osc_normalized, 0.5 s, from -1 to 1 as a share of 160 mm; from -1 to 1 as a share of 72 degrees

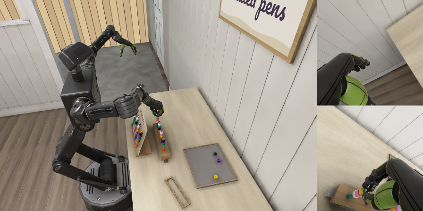R 458 -122 155, -1 -1 -100, 99 -16 -1, 6, tips 14 34 125, 24 54 126, 6 56 126, -10 40 66, -21 39 60. L 338 432 347, 0 0 -100, -99 -10 0, 96, tips 15 12 123, 21 -106 124, 4 -106 125, -13 -107 122, -28 -104 102. Base. Camera 311 -1145 1035, 12 78 -62, 98 -19 -5

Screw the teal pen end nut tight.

[0.002, 0.010, -0.003, 0.002, -0.017, -0.789, 1.00, 0.015, 0.094, -0.035, -0.008, -0.034, -0.015, -0.002, -0.022, -0.017, 0.000, -0.003, -0.021, 0.004, 0.005, -0.021, 0.001, 0.005, -0.002, 0.000, 0.000, 0.000, -1.00, 0.000, 0.000, 0.000, 0.000, 0.000, 0.000, 0.000, 0.000, 0.000, 0.000, 0.000, 0.000, 0.000, 0.000, 0.000, 0.000, 0.000, 0.000]
